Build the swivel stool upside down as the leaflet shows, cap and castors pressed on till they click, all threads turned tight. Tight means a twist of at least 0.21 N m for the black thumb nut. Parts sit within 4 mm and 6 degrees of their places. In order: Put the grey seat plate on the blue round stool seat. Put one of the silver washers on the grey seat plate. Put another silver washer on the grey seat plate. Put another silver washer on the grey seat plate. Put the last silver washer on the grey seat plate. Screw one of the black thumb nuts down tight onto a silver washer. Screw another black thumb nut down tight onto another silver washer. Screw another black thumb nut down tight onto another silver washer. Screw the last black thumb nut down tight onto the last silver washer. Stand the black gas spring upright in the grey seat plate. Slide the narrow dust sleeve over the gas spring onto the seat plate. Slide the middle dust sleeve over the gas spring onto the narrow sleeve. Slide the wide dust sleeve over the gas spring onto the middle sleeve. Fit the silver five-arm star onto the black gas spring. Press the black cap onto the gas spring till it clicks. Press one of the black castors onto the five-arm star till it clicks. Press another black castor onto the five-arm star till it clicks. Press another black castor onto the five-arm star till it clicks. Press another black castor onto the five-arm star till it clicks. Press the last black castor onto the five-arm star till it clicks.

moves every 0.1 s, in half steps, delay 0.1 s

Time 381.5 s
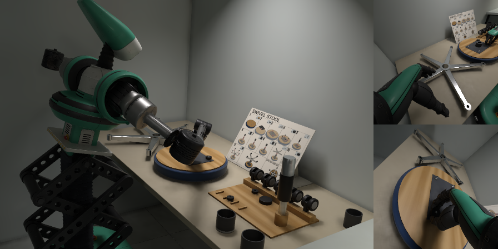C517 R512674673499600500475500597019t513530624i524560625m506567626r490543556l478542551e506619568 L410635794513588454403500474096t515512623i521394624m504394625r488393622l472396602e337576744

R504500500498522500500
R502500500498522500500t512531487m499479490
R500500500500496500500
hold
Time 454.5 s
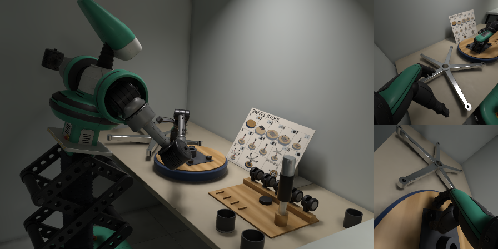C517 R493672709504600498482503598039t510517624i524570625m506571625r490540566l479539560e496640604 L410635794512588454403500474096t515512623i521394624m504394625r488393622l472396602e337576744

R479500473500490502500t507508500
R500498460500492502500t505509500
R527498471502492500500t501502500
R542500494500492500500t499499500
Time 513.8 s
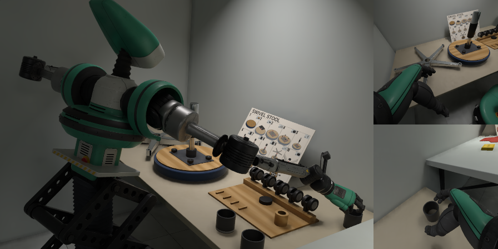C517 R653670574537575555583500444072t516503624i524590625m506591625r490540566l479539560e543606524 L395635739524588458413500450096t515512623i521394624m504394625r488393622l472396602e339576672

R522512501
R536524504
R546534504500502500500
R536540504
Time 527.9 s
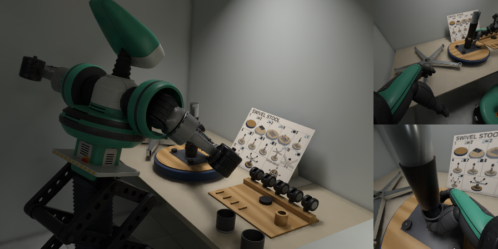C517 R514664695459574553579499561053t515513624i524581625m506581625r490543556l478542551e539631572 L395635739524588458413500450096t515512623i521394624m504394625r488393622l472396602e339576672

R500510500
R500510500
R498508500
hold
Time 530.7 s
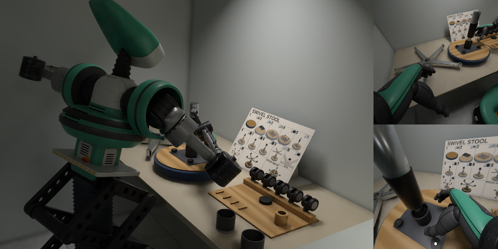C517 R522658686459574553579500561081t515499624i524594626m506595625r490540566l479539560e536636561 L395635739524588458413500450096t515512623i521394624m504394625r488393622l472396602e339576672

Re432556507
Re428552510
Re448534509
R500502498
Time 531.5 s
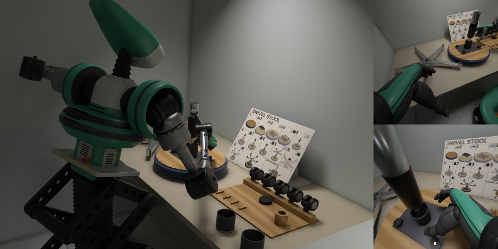C517 R522659686459574553579500561081t515499624i524594626m506595625r490540566l478539560e520649562 L395634739524588458413500450096t515512623i521394624m504394625r488393622l472396602e339576672

R506490466502496500500
R515484435502492500500
R519478411502488502500
R522478391500486504500
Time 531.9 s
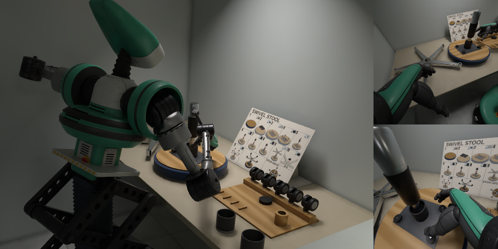C517 R523657678458574552577499564081t515499624i524594626m506595625r490540566l478539560e522647555 L395635740524588458413500450096t515512623i521394624m504394625r488393622l472396602e339576672

R524478381500486504500
R526480375502484502500
R526484377502484502500
R522488387502484504500
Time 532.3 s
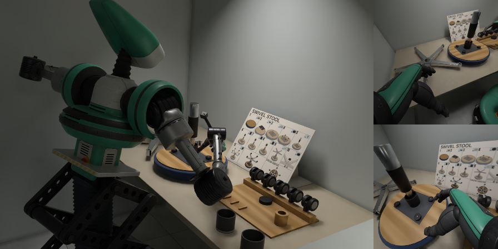C517 R529653654452573549571500571081t515499624i524594626m506595625r490540566l478539560e528635529 L395635739524588458413500450096t515512623i521394624m504394625r488393622l472396602e339576672

R517490401502486504500e481416409
R519492401502486504500e438474427
R524496387500486502500e407506435
R528498376500486502500
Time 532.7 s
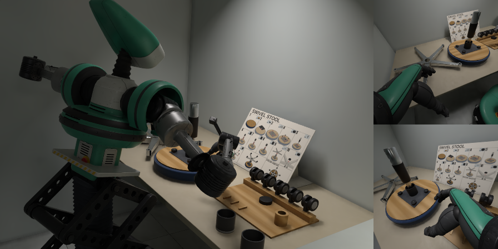C517 R533651631446571545564500577081t515499624i524594626m506595625r490540566l478539560e523618508 L395635739524588458413500450096t515512623i521394624m504394625r488393622l472396602e339576672

R530502372502486504500
R530510372502484504500
R530516372502482502500
R530524374502484502500
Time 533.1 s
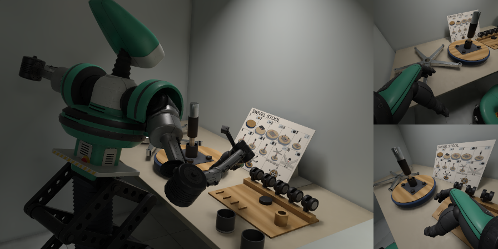C517 R539651605441570540556500583081t515499624i524594626m506595625r490540566l478539560e503622499 L395634739524588458413500450096t515512623i521394624m504394625r488393622l472396602e339576672

R530532374502484504500e472498491
R528538376500484504500e486494493
R528546378500486504500e498494496
R526550387500486502500
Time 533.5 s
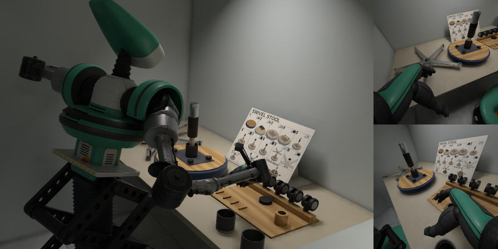C517 R544658579435568535547499588081t515499624i524594626m506595625r490540566l478539560e495622497 L395635739524588458413500450096t515512623i521394624m504394625r488393622l472396602e339576672

R523552399500488502500
R520544419500490502500
R513532443500492502500
R508520468
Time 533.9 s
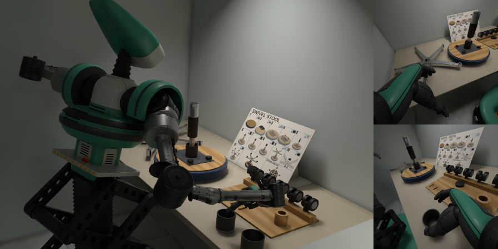C517 R549668558431566530540499592081t515499624i524594626m506595625r490540566l478539560e497622498 L395634739524588458413500450096t515512623i521394624m504394625r488393622l472396602e339576672

R503508486
hold
hold
hold
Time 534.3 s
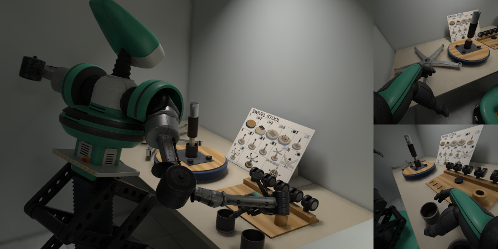C517 R550670553431566529538499593081t515499624i524594626m506595625r490540566l478539560e498622498 L395634739524588458413500450096t515512623i521394624m504394625r488393622l472396602e339576672

hold
R494506508
R485514519
R476522531
R472530539
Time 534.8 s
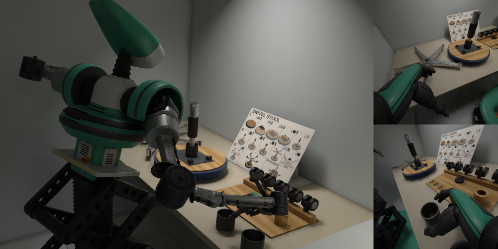C517 R548671555430566528538500593081t515499624i524594626m506595625r490540566l478539560e497623498 L395634739524588458413500450096t515512623i521394624m504394625r488393622l472396602e339576672

R478538533498500500500e494508504
R487542519e502506504
R496536506
R500528502
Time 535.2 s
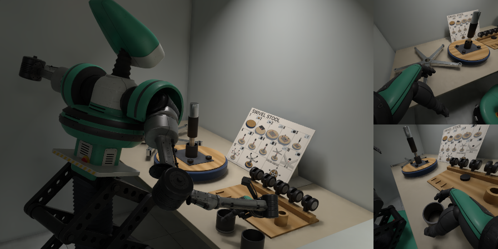C517 R544679562430566528537501593081t515499624i524594626m506595625r490540566l478539560e496625499 L395634739524588458413500450096t515512623i521394624m504394625r488393622l472396602e339576672

R500514500
hold
hold
R500500500
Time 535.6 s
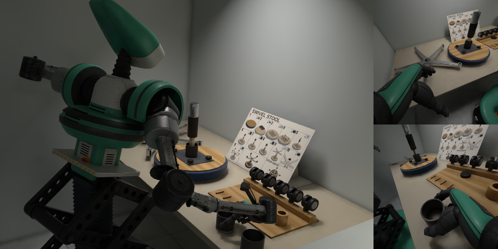C517 R544683562430566528537500593081t515499624i524594626m506595625r490540566l478539560e496626500 L395634739524588458413500450096t515512623i521394624m504394625r488393622l472396602e339576672

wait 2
Rt500502500i500498500m500497500
Rt500508500i500492500m500492500
Rt500512500i500489500m500488500
Rt500511500i500489500m500488500
Rt500506500i500495500m500498500
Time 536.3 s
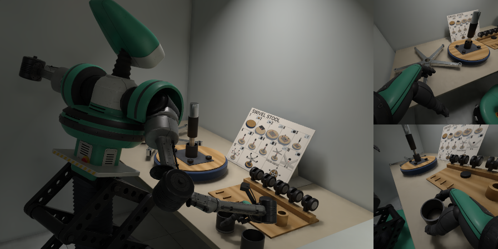C517 R544683562430566528537500593066t515506625i524586626m506587626r490540566l478539560e496626500 L395635739524588458413500450096t515512623i521394624m504394625r488393622l472396602e339576672

Rt500507500i499499500m500498499r500500499l500500499
Rt500517499i499495499m500495498r500500497l501500497
Rt501522498i499491499m500490498
Rr500500497l501501497
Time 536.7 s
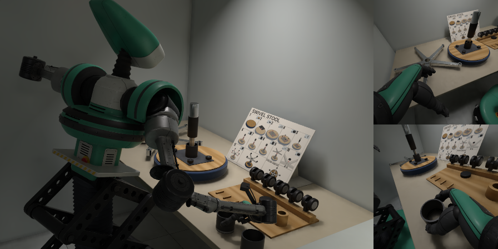C517 R544683562430566528537500593063t515508624i524585625m506585625r490540565l479539558e496626500 L395635739524588458413500450096t515512623i521394624m504394625r488393622l472396602e339576672

Rt501523497i499487499m500487498r500500497l501501497
hold
Rr500500497l500500498
hold
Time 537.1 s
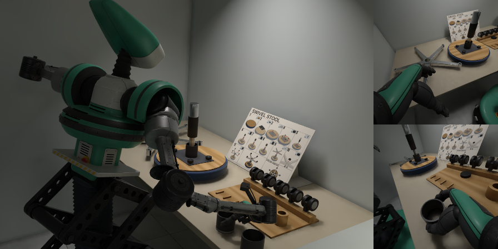C517 R544683562430566528537500593061t515509624i524584625m506585625r490540560l479540554e496626500 L395635739524588458413500450096t515512623i521394624m504394625r488393622l472396602e339576672

R500496500r500501497l500500498
R500482502
R498466508
R496454534r500501499l500501499
R493450566
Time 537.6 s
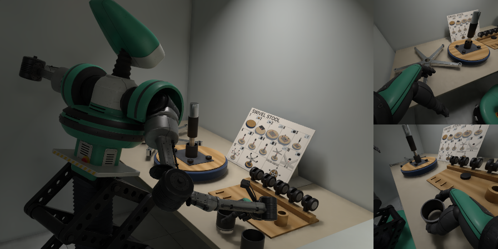C517 R544679563431566528538500593061t515509624i524584625m506585625r490541558l479540552e496625499 L395634739524588458413500450096t515512623i521394624m504394625r488393622l472396602e339576672

R491444595
R490442611502500502500t502523497r500501499l500501499
R488440619e545498512
R488438621
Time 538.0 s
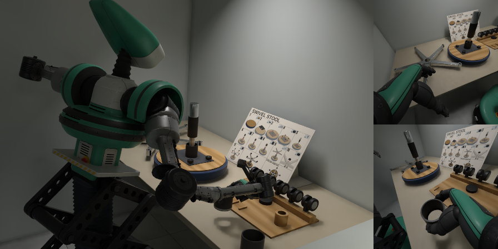C517 R542668581430566528537501593061t515509624i524584625m506585625r490542557l478541551e499625500 L395635739524588458413500450096t515512623i521394624m504394625r488393622l472396602e339576672

R488438619
R488436617
R486432615
R486428613
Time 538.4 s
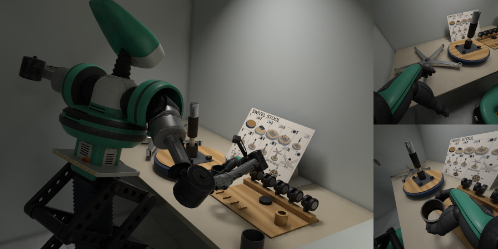C517 R540655606430566528537500593061t515509624i524584625m506585625r490542556l478542551e513624505 L395635739524588458413500450096t515512623i521394624m504394625r488393622l472396602e339576672

R486424611
R485422607
R487422597e575472562
R489424591e552512577
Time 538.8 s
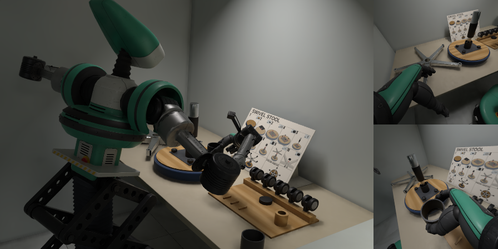C517 R536640629430566527536500593061t515509624i524584625m506585625r490542556l478542551e532616515 L395634739524588458413500450096t515512623i521394624m504394625r488393622l472396602e339576672

R487420591e543532594
R485414595502502502500e544526608
R483410597e542514616
R483406597e536502624
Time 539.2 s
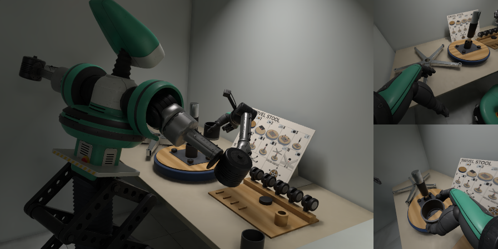C517 R533623648430566528537500593061t515509624i524584625m506585625r490542556l478542551e542620534 L395635739524588458413500450096t515512623i521394624m504394625r488393622l472396602e339576672

R479408597
R477410599
R471418604
R465428608
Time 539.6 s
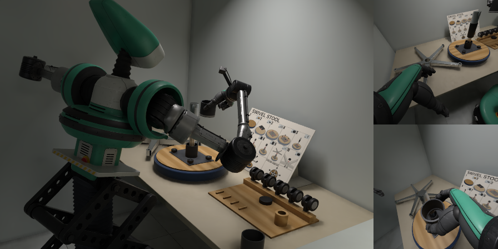C517 R528604669430566528537500593061t515509624i524584625m506585625r490542556l478542551e548618560 L395634739524588459413500450096t515512623i521394624m504394625r488393622l472396602e339576672

R455454604
R449482595
R454504570
R466514544
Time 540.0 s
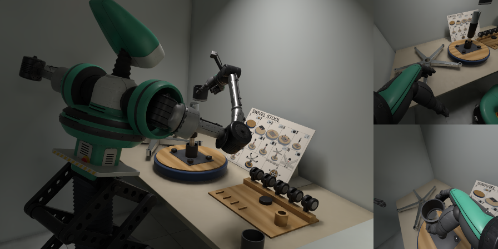C517 R519594690430566527537500593061t515509624i524584625m506585625r490542556l478542551e547612583 L395635740524588458413500450096t515512623i521394624m504394625r488393622l472396602e339576672

R483512519
R494506506
hold
hold
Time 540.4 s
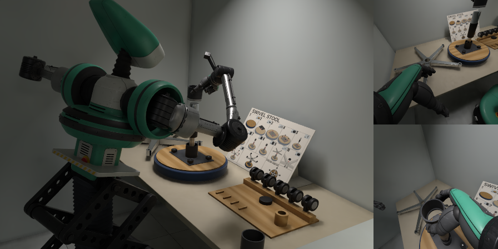C517 R515596696431566528537500593061t515509624i524584625m506585625r490542556l478542551e545612588 L395635739524588458413500450096t515512623i521394624m504394625r488393622l472396602e339576672

hold
R498516500500502498500
R498532500498502496500
R498548500498500496500
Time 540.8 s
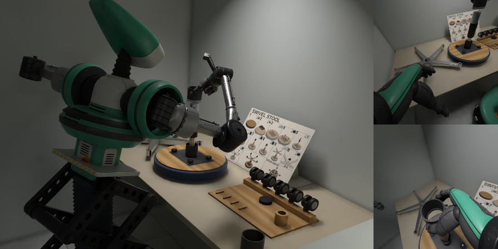C517 R514599696431567529538499593061t515509624i524584625m506585625r490542556l478542551e545613588 L395635739524588458413500450096t515512623i521394624m504394625r488393622l472396602e339576672

R500556500
R500564500
R500562498
R500552498
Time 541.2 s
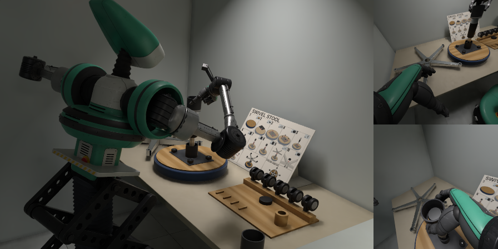C517 R514611696432568528538500593061t515509624i524584625m506585625r490542556l478542551e544618585 L395635739524588458413500450096t515512623i521394624m504394625r488393622l472396602e339576672

R500538500
R500518500
R500506500
hold
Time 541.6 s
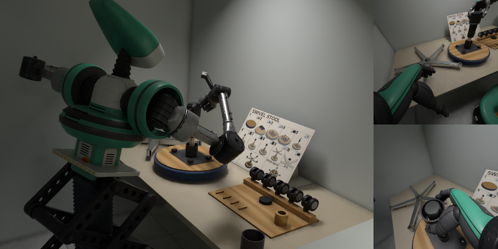C517 R514618696432568528538499593061t515509624i524584625m506585625r490542556l478542551e542622582 L395635739524588458413500450096t515512623i521394624m504394625r488393622l472396602e339576672

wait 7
R500500498
R502502498
R502504500
R502504500
R500506500
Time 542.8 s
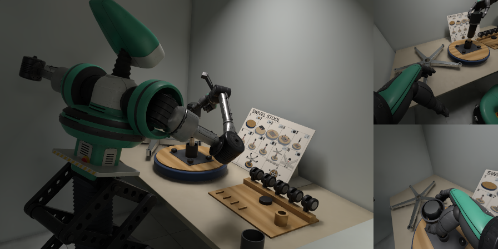C517 R514618696432568528538499593061t515509624i524584625m506585625r490542556l478542551e542622582 L395635739524588458413500450096t515512623i521394624m504394625r488393622l472396602e339576672

R500508498
R500508498
R500506500
hold
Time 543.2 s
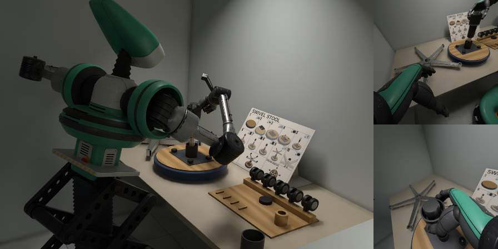C517 R515620696432568528538499593061t515509624i524584625m506585625r490542556l478542551e542623581 L395635739524588458413500450096t515512623i521394624m504394625r488393622l472396602e339576672

hold
hold
R500512498e504500494
R500528498
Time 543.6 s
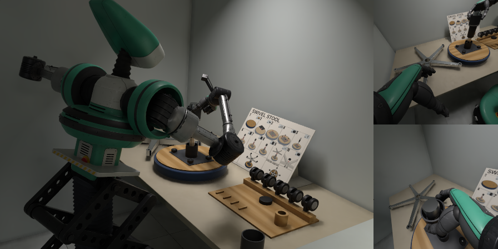C517 R515620696432568528538499593061t515509624i524584625m506585625r490542556l478542551e542623582 L395635739524588458413500450096t515512623i521394624m504394625r488393622l472396602e339576672

R500550500
R500564500
R500574500
R502574500
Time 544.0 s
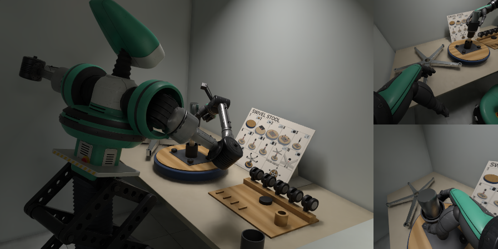C517 R514632696432568528537499593061t515509624i524584625m506585625r490542556l478542551e541626579 L395635739524588458413500450096t515512623i521394624m504394625r488393622l472396602e339576672

R502574500
R500570498
R500554498
R500534500
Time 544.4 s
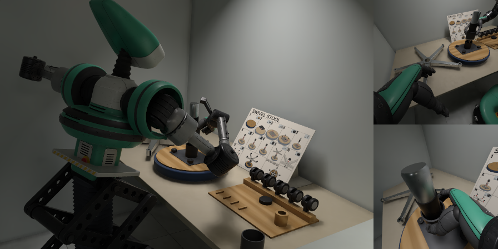C517 R514647696432568528537500593061t515509624i524584625m506585625r490542556l478542551e538632576 L395635739524588458413500450096t515512623i521394624m504394625r488393622l472396602e339576672

R500516500
hold
hold
R500500500i500489500m499488499r499501499
hold
